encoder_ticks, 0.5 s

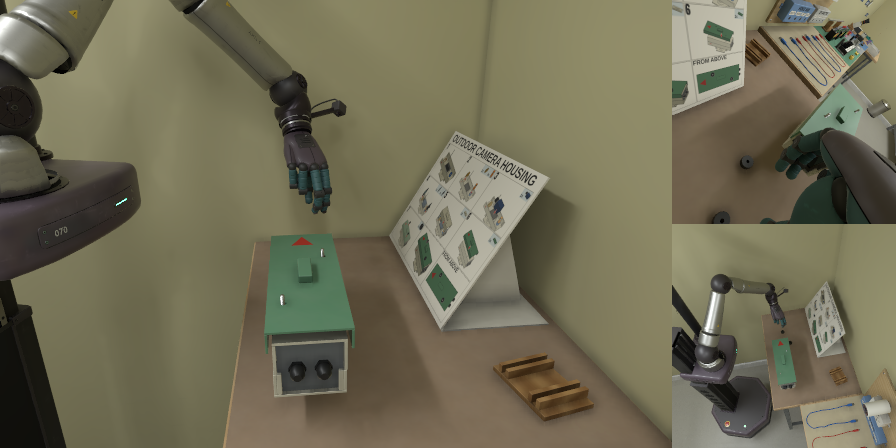R joints -75 52 -19 84 -18 67 128, 375 373 165, -2 -1 -100, 53 -85 0, 48, tips 15 15 125, 24 78 125, 7 78 125, -10 40 66, -21 39 59. Torso joints 836. Base. Camera 586 -491 455, -18 92 -35, 98 19 0
1199,2634,1831,3001,1838,2806,3502,48,15,15,125,24,78,125,7,78,125,-10,40,66,-21,39,59,836,0,0,2048

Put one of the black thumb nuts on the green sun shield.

1132,2731,1803,3127,1628,2411,3432,48,15,15,125,24,78,125,7,79,125,-10,40,66,-21,39,59,836,0,0,2048
